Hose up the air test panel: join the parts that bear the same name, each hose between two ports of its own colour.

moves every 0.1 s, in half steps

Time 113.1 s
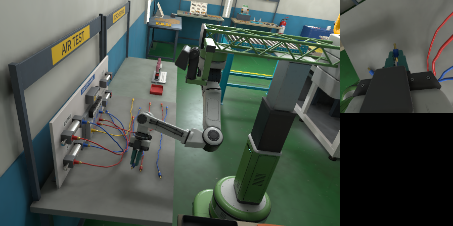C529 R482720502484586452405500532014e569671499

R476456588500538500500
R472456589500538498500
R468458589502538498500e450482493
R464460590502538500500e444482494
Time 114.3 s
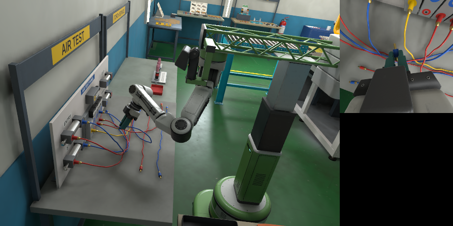C529 R455706559455587480460500592014e531665504

R433500588500538502500
R432500582500538500500
R436502569500538500500
R437502557500538502500e455482523
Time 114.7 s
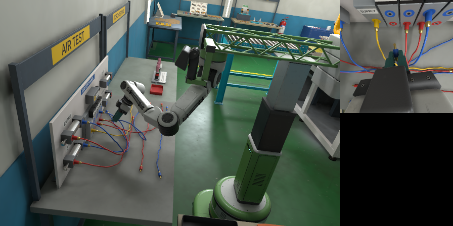C529 R442706576451587493487501599014e517663512

R438502538502530502500
R439502524502522500500
R453500511500512500500
R470498504
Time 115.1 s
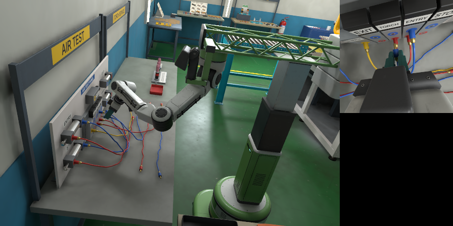C529 R430707583450587502504500600014e510660516

R486498501
R493500497
R498500498
hold
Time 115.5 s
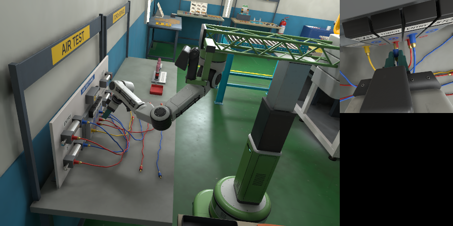C529 R427707583450587502504500600014e509660517

hold
R490498500
R482498501
R478498502
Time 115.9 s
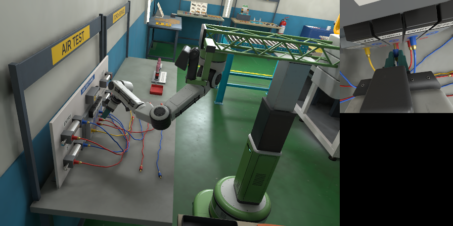C529 R425707583450587502504500600014e508660518

R478498502
R475500499
R476500501e487490508
R472500501
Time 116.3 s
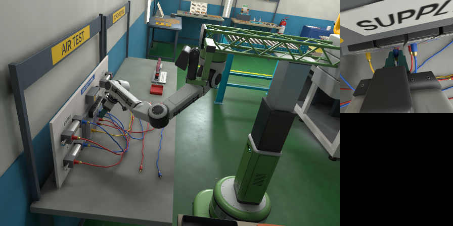C529 R421706583451587502504500600014e505658520

R469500500500498502500
R467498500
R470498502
hold
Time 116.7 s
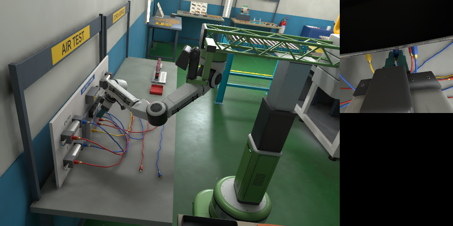C529 R420707583454589501503501600014e503657521

R498502500500500500500
hold
hold
hold
